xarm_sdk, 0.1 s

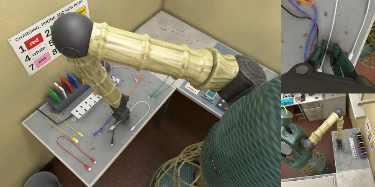R 417 -411 22, -13 -10 -99, -60 80 0, 24. Camera 506 108 1117, -17 -51 -84, -98 20 7
arm.set_servo_cartesian([417.0, -410.6, 22.1, -180.0, -9.5, -142.9])
arm.set_gripper_position(179)

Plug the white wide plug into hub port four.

arm.set_servo_cartesian([419.2, -410.2, 21.8, -179.9, -9.4, -143.1])
